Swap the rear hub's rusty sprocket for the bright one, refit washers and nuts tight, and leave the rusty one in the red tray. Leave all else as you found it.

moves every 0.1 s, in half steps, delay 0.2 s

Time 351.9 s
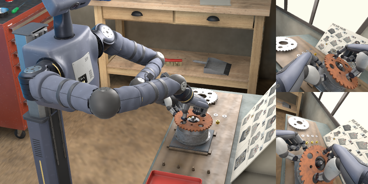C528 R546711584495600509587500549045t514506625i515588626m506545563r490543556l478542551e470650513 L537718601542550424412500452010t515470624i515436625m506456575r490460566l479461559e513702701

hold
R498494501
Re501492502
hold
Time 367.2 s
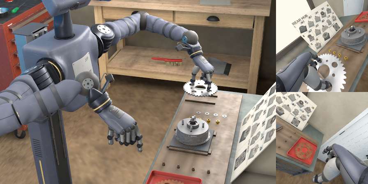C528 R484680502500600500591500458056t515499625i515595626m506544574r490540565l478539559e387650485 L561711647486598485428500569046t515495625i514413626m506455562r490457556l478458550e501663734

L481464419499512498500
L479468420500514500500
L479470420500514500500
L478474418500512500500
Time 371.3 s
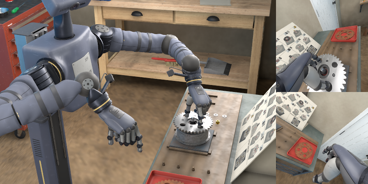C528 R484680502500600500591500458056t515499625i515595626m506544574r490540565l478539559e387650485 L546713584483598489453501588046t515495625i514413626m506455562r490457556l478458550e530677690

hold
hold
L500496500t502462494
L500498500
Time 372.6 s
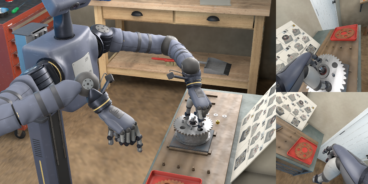C528 R484680502500600500591500458056t515499625i515595626m506544574r490540565l478539559e387650485 L546716584482598489453501588046t514494625i514413626m506455562r490457556l478458550e529678690

hold
L500500500t501481499i502519499
Lt500501500i500501500
Lt500501500i500498500
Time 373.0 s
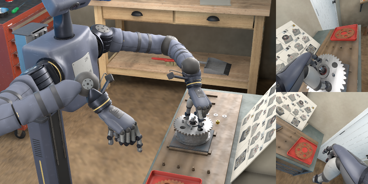C528 R484680502500600500591500458056t515499625i515595626m506544574r490540565l478539559e387650485 L546716584483598489453501588046t514495625i514413626m506455562r490457556l478458550e530678690

L499500503500498500500t500502500i500497500
L499500503t500503500i500496500e501492502
Lt500505500i500495500m500501503r500501502l500501501
Li500496500m500501507r500503503l501502505
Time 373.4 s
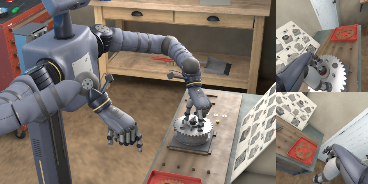C528 R484680502500600500591500458056t515499625i515595626m506544574r490540565l478539559e387650485 L546716584483598489452501588050t514497624i515410626m506455562r490457556l478458550e530677690

Lt501502500m500501509r500501505l500501504
L500498500r500501503l501502504
L500492500500502500500m500500505r500499505l500501504
L500480500r500501505l501501504
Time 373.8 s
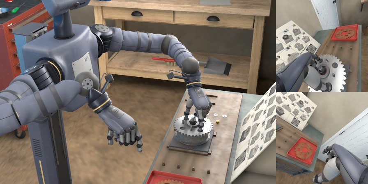C528 R484680502500600500591500458056t515499625i515595626m506544574r490540565l478539559e387650485 L546716584483598489452501588056t515502624i514405626m506457570r490459560l478460554e530677690

L500466500r500501505l500500503
L498452501m500500501r500500502
L498444501r500500501l500500501
L500450500
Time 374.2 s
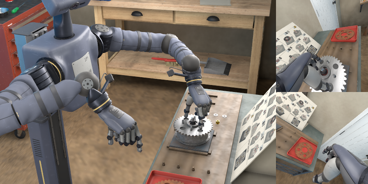C528 R484680502500600500591500458056t515499625i515595626m506544574r490540565l478539559e387650485 L546709584483598489453501588056t515501624i514405626m506457574r490460566l478461559e530674689

L500464500
L500482500
L500494500
hold
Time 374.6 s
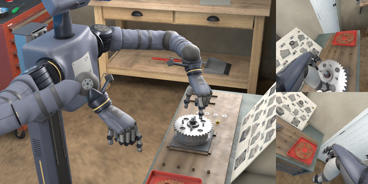C528 R484680502500600500591500458056t515499625i515595626m506544574r490540565l478539559e387650485 L546702584483598489453501588056t515501624i514405626m506457574r490460566l478461559e531671689

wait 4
L501502502
hold
hold
hold
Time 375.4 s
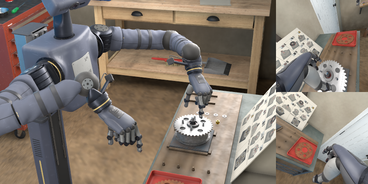C528 R484680502500600500591500458056t515499625i515595626m506544574r490540565l478539559e387650485 L546702584483598490453501588056t515501624i515405626m506457574r490460566l478461559e531671689

hold
Lt500502500i501497500
Lt500506499i501493499
Lt500509499i500491498
Lt500509498i500492498
Lt500505499
hold
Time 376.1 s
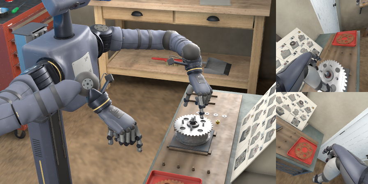C528 R484680502500600500591500458056t515499625i515595626m506544574r490540565l478539559e387650485 L546702584483598490453501588070t515511623i515395624m506457574r490460566l478461559e531671689

Lt500501500
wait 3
L502500504t500498501i500505502
L502500510t500490501i500516501
L505502522500498500500t500489501i500517498
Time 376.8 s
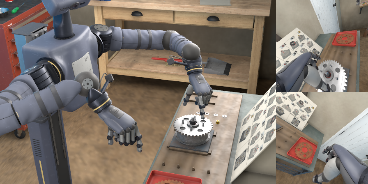C528 R484680502500600500591500458056t515499625i515595626m506544574r490540565l478539559e387650485 L546702585483598490453501588072t515512623i515395624m506457574r490460566l478461559e531671689

L508502534t500487500i500512496
L514504553501492497500t500490496i500511485
L515506567501488497500t500488490i501512485
L518506579503484497500t501488483i501510488
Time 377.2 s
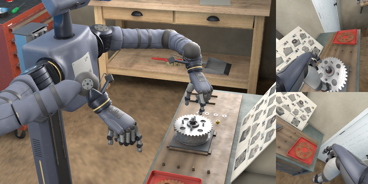C528 R484680502500600500591500458056t515499625i515595626m506544574r490540565l478539559e387650485 L549702594484598489449501586043t515495622i515418616m506457574r490460566l478461559e529671696

L520508583505480496500t501490486i502510496e469484570
L521508585506478493500t501489491i501503499
L521506585506478493500t501490497i501505500
L520506583507476495500t500495499i501506498m500500499r500500499l501500499
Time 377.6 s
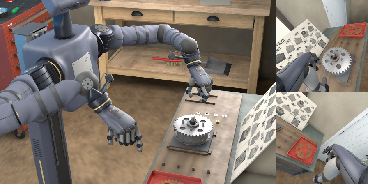C528 R484680502500600500591500458056t515499625i515595626m506544574r490540565l478539559e387650485 L553704612490599490437501577024t517481607i517428608m506457574r490460566l478461559e522669711

L520508583507476495500t500501500i500502500m499500500r500500501l501500500
L519510577507478495500t499500500m500500501
L515512567505480496500t500499500m500500501r500500501
L513522551505482496500t500499500i500502500
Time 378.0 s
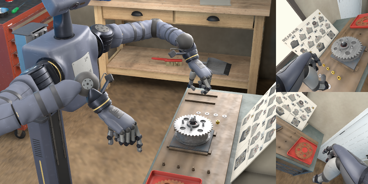C528 R484680502500600500591500458056t515499625i515595626m506544574r490540565l478539559e387650485 L557706628494600493425501567020t517479606i517431607m506457574r490460566l479461559e513666723

L509536535506484498500t501493498i501508497m500500497r500500497l500500498
L503554518506484498500t501499500i499500500m500500499r500500499l500500501
L502568506506482498500i499497501l500500501
L500578500506482498500t500502501m500500502r500500501l500500501
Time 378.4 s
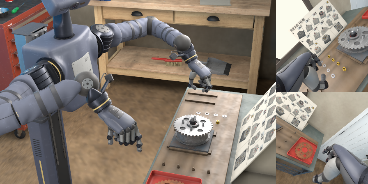C528 R484680502500600500591500458056t515499625i515595626m506544574r490540565l478539559e387650485 L559713636498600496417500556013t517474605i518435606m506457573r490460565l479461558e509667727

L500580500506484498500m500500501
L499570498505488496500e509522485
L499556498503492497500e508514488
L500534500502496499500
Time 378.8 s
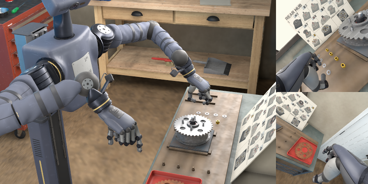C528 R484680502500600500591500458056t515499625i515595626m506544574r490540565l478539559e387650485 L559731636500600500411500546017t517476606i517430608m506457574r490460566l479461560e511672724

L498518501
hold
hold
hold
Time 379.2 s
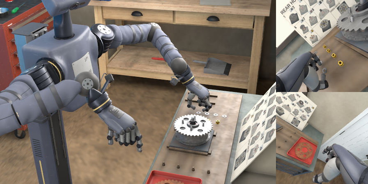C528 R484680502500600500591500458056t515499625i515595626m506544574r490540565l478539559e387650485 L559735636500600500410500544017t517476606i517430608m506457574r490460566l479461560e511673723

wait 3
L500504500
L500508500
L500512500
L500516500
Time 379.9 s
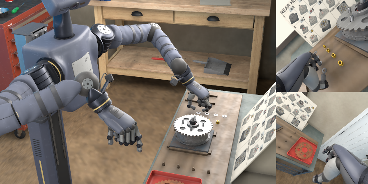C528 R484680502500600500591500458056t515499625i515595626m506544574r490540565l478539559e387650485 L559736636500600500410500545017t517476606i517430608m506457574r490460566l479461560e511674723

L499514498
L499510498
hold
hold
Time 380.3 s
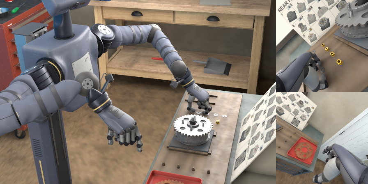C528 R484680502500600500591500458056t515499625i515595626m506544574r490540565l478539559e387650485 L559738636500600500410500544017t517476606i517431607m506457574r490460566l479461560e511675723

Lt500496500i500504500
Lt500495500
Li500505500
Li500505500
hold
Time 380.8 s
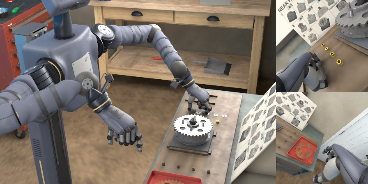C528 R484680502500600500591500458056t515499625i515595626m506544574r490540565l478539559e387650485 L559738636500600500410500544012t517471606i517433607m506457574r490460566l479461560e511675723

Lt500499500i500505500
Lt500498500i500504500
Lt500497500i500504500
Lt500497500i500504501
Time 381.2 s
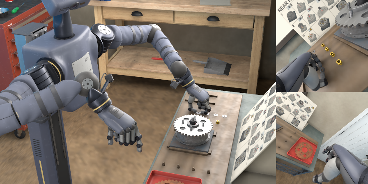C528 R484680502500600500591500458056t515499625i515595626m506544574r490540565l478539559e387650485 L559739636500600500410500544008t517470606i518437607m506457574r490460566l479461560e511675723

Lt500497500i500504501
Lt500499499i500502499
Lt501496497i501504497m500500498r500500498l500499498
Lt501493496i501507496m500500497r500500497l501500497
